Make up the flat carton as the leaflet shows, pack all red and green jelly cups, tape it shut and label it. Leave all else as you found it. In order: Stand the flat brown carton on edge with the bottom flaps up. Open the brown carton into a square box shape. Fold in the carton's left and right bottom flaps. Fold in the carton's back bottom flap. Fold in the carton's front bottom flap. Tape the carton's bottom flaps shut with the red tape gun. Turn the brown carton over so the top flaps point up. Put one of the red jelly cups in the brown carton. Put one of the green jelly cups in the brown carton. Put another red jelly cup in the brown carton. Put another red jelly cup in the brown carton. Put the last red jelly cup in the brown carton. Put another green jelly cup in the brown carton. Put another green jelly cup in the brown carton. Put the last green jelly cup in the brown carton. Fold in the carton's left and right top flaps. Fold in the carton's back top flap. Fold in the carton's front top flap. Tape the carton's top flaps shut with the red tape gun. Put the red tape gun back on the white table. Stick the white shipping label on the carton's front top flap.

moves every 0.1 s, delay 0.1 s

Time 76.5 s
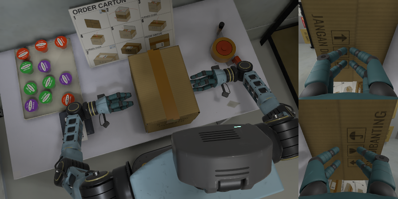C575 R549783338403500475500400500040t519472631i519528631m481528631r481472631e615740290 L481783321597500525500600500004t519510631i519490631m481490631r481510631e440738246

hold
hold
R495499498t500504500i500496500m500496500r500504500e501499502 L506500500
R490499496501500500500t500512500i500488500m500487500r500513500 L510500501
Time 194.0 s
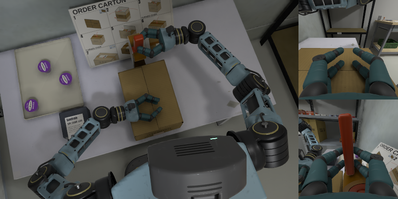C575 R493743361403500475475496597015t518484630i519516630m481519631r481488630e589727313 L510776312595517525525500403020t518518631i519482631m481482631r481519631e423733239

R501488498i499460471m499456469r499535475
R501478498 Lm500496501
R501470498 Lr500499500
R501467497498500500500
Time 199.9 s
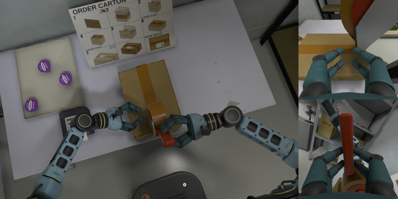C575 R516730277403500475477456587015t519484630i519515630m481517631r481486630e633726248 L493769305584550522525500403020t518518631i519482631m481482631r481517631e431718225

R507507481506500501500i499460471m499457469r499537475 L517515529
R507507476508500502500i499460471m499457469r499537475 L510515516
R507508471511500502500i499460471m499457469r499537475 L504515506
R507508469513500503500i499460471m499457469r499537475 L501513501
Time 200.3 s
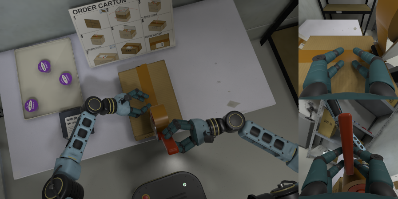C575 R519732270403500475479446581015t519484630i519515630m481517631r481486630e636726242 L498775316584550521525500403020t518518631i519482631m481482631r481517631e442720233

R507508470513500503500i499460470m499457468r499537474 L500508499
R507506472513499503500
R507506475512499503500i499460470m499458469r499538473e509494484 Lr500501500
R507508474512499503500i499460470m499459470r499540472
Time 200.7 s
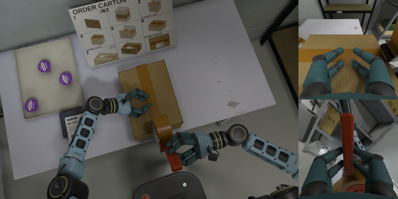C575 R521735261403500475481434573015t519484630i519515630m481514630r481483631e639725235 L498775316584550522525500403020t518518631i519482631m481482631r481517631e443720234

R507513470512500503500i499460471m499461472r499541472 Lr500501501
R508521468512500503500 Lr500501501
R506528473512500503500 Lm500499501
R504530484511499503500
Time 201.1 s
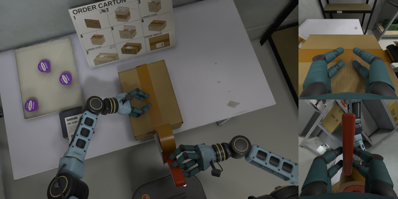C575 R524740251403500475484425564015t520484630i519515630m481514630r481483631e641724226 L498775316584550522525500403020t518518631i519482631m481482631r481518630e443720234

R500525498509499502500
R498517508509499502500
R496509512512500503500
R497506510513500503500 Lm500499501r500501501
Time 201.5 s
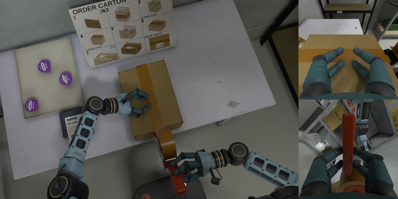C575 R524748250403500474486418555015t520484630i519515630m481514630r481483631e637728223 L498775316584550522525500403020t518518631i519482631m481482631r481518631e443720234

R498510506510500502500t499525487i499460470m499462472r499542471 Lr500501502
R499516504i499460470m499465474r499544471
R498520505 Lr500502502
R497515509500501500500e493507504
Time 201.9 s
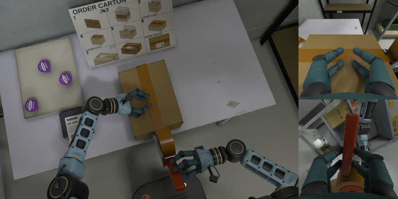C575 R524752251403500474487414549015t520484630i519515630m481511629r481480631e635730223 L498775316584550522525500403020t518518631i519482631m481481631r481517631e443720234

R495502517494501498500m499466475r499545470 Lr500503501
R494489525490501497500
R492482531487501496500 Lr500504501
R492481532487501497500
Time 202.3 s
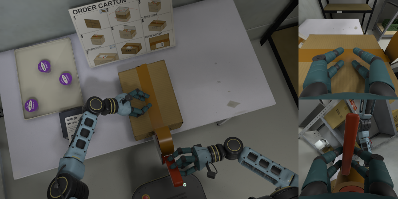C575 R522753256403500474484420558015t520484630i519516630m481511629r481480631e634731228 L498775316584550522525500403020t518518631i519482631m481482631r481517631e443720234

R493485527490501497500 Lr500504501
R495490521494501498500
hold
Rm499467476 Lr500505501
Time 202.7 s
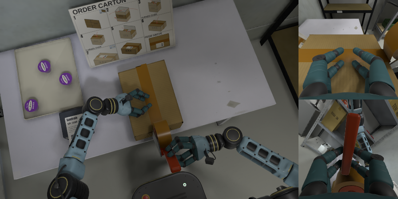C575 R520748263404500474481432570015t520485630i519516630m481511629r481479631e633731234 L498775316584550522526501403020t518518631i519482631m481482631r481517631e443720234

R498500506
Lm500501500
L500507500499500500500
Lr500505502
hold
Lr500505502
hold
Re491509489 Lr500506502
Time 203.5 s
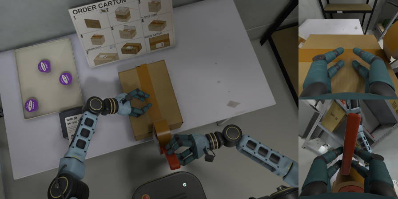C575 R520748264404500474481432571015t520485630i519516630m481511629r481479631e633731235 L498775316584550522526500403020t518518631i519482631m481482631r481517631e443720234

Re485515479
Re479519472
R499501503503501501500e481516475 L500507499
R499501502500501500500e487510481 Lm500499500
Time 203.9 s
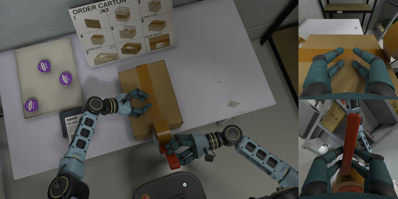C575 R520748264404500474480433571015t520485630i519516630m481511629r481479631e628736227 L498775316584550522526500403020t518518631i519482631m481482631r481517631e443720234

R500500499497501499500m500468477r500546469e495504488
R501499496494501498500 L500506499
R507496488495501499500 L500498499r500507502
R516493480i500460471m500466476r500545467 L500485499
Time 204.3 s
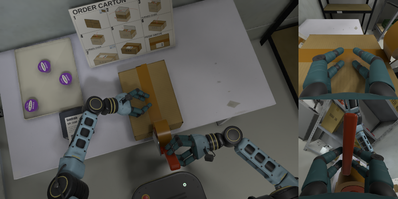C575 R521748262403500475480439577015t519484630i519515630m481513630r481482631e628736224 L498775316584550522525500403020t518518631i519482631m481482631r481519631e443720234

R533492484503499498500 L491478492503499504500m500499501e472488486
R550493495506497495500 L479475481508497509500r500501500e456483473
R562494508509495493500m500464475r500543469 L466483469511496514500r500496499e447480460
R566496516510493491500 L459490464513495516500m500501500r500495499
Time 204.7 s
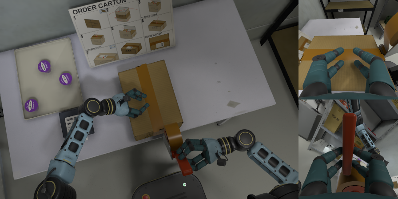C575 R536746260404506472475437573015t519484630i519515630m481513630r481482631e638727219 L492769312578556528528509404020t518518631i519482631m481481632r481523632e430715226

R566499521512492490500 L456495463514495517500
R564503526513491488500 L456497463514495518500
R560507528514490486500e516475521 L458499464514495519500
R555510530515490485500e514476527 L460501465514495519500
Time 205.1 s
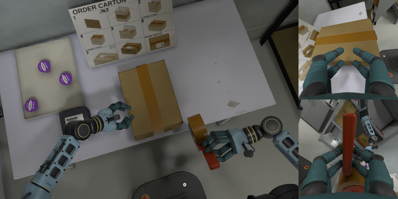C575 R558747268409523465459432561015t519484630i519515630m481513630r481482631e645717223 L477768300562565543530531410020t518518631i519482631m481482632r481519632e416707209

R549513531516490484500e511479529 L463504467514495518500
R545515532517490484500 L465507469514495518500
R543515531517489483500 L469510471514495518500
R542515531517489483500i500461472r500544468 L472512473515495519500
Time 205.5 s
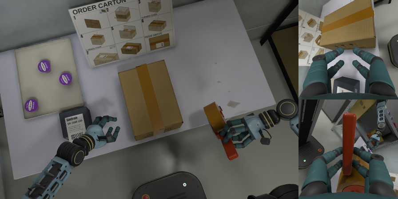C575 R574753279420546461440432543015t519484630i519515630m481513630r481482631e649711232 L464770290544568558527552419020t518518631i519482631m481482631r481519632e410701194

R542516531517489483500 L474513474515495519500
R542516531517490483500 L474514476515494519500
R542518532517490483500e502479525 L474514476515494519500
R542519532517490483500e501480524 L473515476515494519500
